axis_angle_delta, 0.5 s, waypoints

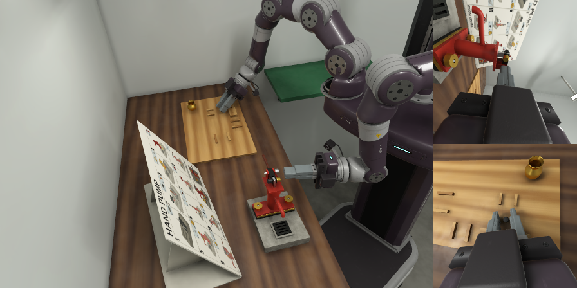R 228 -617 31, 69 -18 -70, -26 -97 0, 25. L 406 -101 154, 78 -63 0, 0 1 100, 0. Base. Camera 909 292 815, -43 -62 -66, -77 63 -8

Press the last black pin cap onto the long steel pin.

right position: 0.0 -0.1 -0.1; rotation: 0.18 0.13 -0.98 0.3; gripper: 0.0
left position: 0.0 0.0 0.0
base: 0.0 0.0 0.0
